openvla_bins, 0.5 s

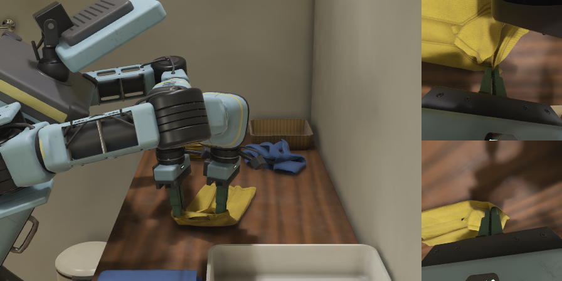R 24 156 1433, -7 95 31, -30 27 -91, 2. L -76 163 1469, 11 95 28, -31 30 -90, 5. Base. Camera 649, -2 -95 -30

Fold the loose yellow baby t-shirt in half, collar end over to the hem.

133 98 139 120 128 131 0 132 94 139 116 129 124 16 128 128 128
